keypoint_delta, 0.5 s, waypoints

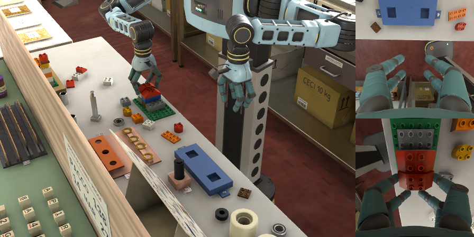R -136 844 1430, -1 100 2, -87 0 -50, 58, tips 19 -35 131, 19 39 131, -19 15 128, -19 -16 128. L 154 704 1102, 0 100 0, -50 0 87, 40, tips 19 28 131, 19 -28 131, -19 -28 131, -19 28 131. Base. Camera 899, -1 57 82, 100 2 0

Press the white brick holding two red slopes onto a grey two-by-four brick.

R501511502487501489513500503t500515498i502475495m500501501r500500500 L499499501502501495498501503i500500500m500501499r500500499 B500500500
